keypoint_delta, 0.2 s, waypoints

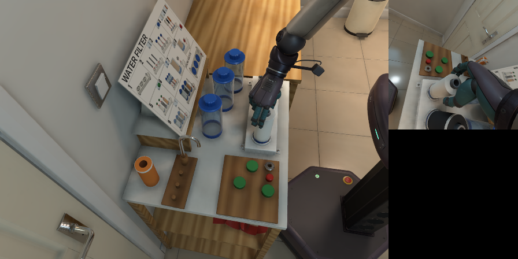R 162 706 529, -1 100 -1, -61 -1 -79, 67, tips 15 6 125, 24 88 126, 6 88 125, -10 42 59, -22 41 54. Base. Camera 868, -8 82 57, 100 9 0

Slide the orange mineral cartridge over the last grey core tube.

R496464499502500503497500496t500500500i500501500m500500500r500499505l501499505 B500499500
